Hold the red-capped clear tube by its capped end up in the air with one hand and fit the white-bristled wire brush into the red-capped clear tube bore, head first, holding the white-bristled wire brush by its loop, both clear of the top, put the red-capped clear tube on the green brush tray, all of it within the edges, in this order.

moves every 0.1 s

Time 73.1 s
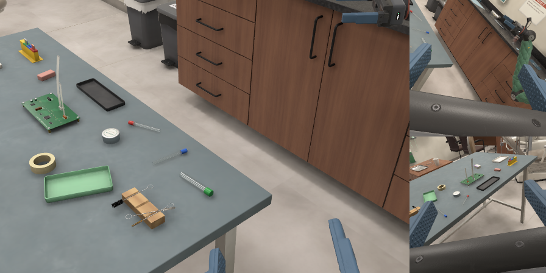C534 R576592509401507512511493599110e700688473 L517587328506507600592461497110e558699253

R501499500500500500493 L501499500500500500492
R498500499 L500500502500501501500
R494502499500501499486 L498502505500502501483
R486506498499501497500 L494506511499505503500
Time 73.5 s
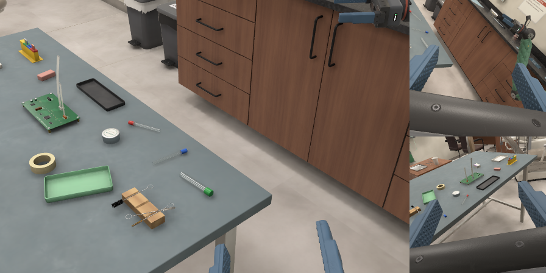C534 R574593509401508512512493599096e699688473 L516588330509507599592462495093e558699253

R478509498498502495494 L490510516498508504492
R468514497497502493500 L486514522498510506500
R459518496497503492493 L482518528498512507492
R453520495497504491500 L480520533498515508500e481493520
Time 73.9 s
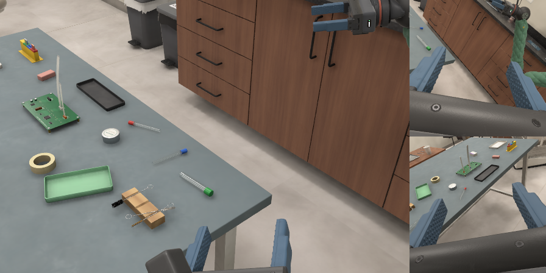C534 R562599508403517514514496599083e690686474 L510594338521511597594469483077e553697257

R452521495497504490493 L478521534497516509491e478491522
R452521494497504490500 L478522534497515509500e476489521
R453521494497504490493 L479522533497515509492e476488520
R451521494496504490500 L478522534497516509500e474485522
